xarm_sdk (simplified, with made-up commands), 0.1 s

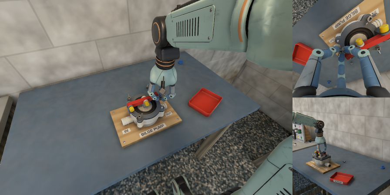R 360 -23 164, 1 0 -100, 88 48 1, 11, tips 0 -14 146, 11 7 145, -11 7 146. Base. Camera 54 177 546, 62 -28 -73, -41 -91 0
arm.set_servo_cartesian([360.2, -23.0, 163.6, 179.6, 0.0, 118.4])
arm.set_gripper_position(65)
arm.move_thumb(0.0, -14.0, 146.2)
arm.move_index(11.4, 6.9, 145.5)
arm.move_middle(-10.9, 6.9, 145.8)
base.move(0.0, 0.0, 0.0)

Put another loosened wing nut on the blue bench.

arm.set_servo_cartesian([399.0, -5.7, 177.6, 179.6, 0.0, 117.9])
arm.set_gripper_position(0)
arm.move_thumb(0.0, -9.3, 144.2)
arm.move_index(8.9, 3.9, 143.9)
arm.move_middle(-7.4, 3.1, 143.8)
base.move(0.2, 0.0, 0.0)
